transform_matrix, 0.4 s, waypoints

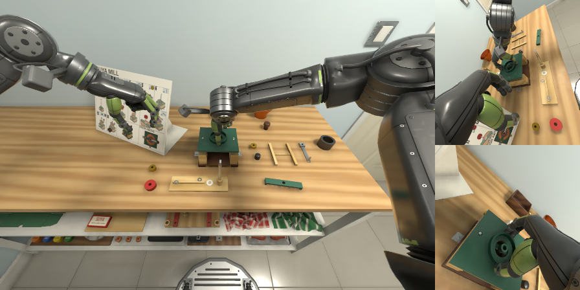R 534 -1 111, 0 -3 -100, 100 2 0, 63, tips 15 7 125, 24 85 125, 6 85 126, -10 43 56, -22 42 51. L 430 211 243, 0 -1 -100, -43 90 0, 44, tips 15 -17 124, 24 -76 125, 7 -77 126, -10 -40 66, -21 -39 59. Base. Head 0 46. Camera 104 2 501, 70 0 -72, 0 -100 0
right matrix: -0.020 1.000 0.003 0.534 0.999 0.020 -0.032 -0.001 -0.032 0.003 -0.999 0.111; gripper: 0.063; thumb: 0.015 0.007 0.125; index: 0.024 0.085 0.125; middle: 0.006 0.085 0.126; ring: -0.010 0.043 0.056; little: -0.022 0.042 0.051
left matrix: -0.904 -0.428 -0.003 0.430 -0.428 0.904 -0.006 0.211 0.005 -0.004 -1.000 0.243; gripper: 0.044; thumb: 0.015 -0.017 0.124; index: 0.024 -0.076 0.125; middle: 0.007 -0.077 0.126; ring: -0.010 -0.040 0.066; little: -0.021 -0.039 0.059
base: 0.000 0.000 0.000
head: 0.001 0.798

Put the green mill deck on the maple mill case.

right matrix: -0.020 1.000 0.004 0.534 0.999 0.020 -0.031 -0.001 -0.031 0.003 -1.000 0.102; gripper: 0.048; thumb: 0.016 0.030 0.122; index: 0.023 0.073 0.124; middle: 0.006 0.073 0.124; ring: -0.011 0.042 0.056; little: -0.021 0.041 0.052
left matrix: -0.907 -0.422 0.000 0.430 -0.422 0.907 -0.004 0.211 0.001 -0.004 -1.000 0.243; gripper: 0.045; index: 0.024 -0.077 0.125; middle: 0.007 -0.077 0.125
base: 0.000 -0.001 0.000
head: 0.015 0.796
